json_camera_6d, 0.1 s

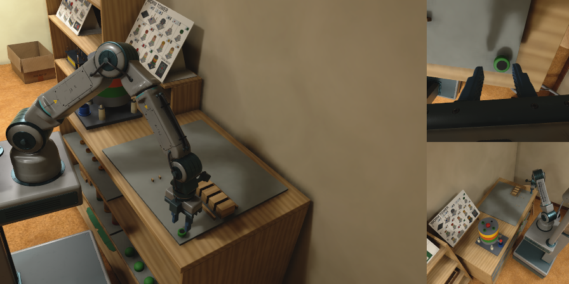R -99 253 1171, -11 82 57, 78 43 -47, 42. Camera 942, 11 -82 -57
{"arm": {"position": [-0.099, 0.253, 1.171], "rotation": [0.621, -0.390, 0.680, 0.776, 0.425, -0.465], "gripper": 0.042}}

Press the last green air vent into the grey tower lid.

{"arm": {"position": [-0.096, 0.258, 1.168], "rotation": [0.622, -0.391, 0.679, 0.776, 0.421, -0.469], "gripper": 0.042}}
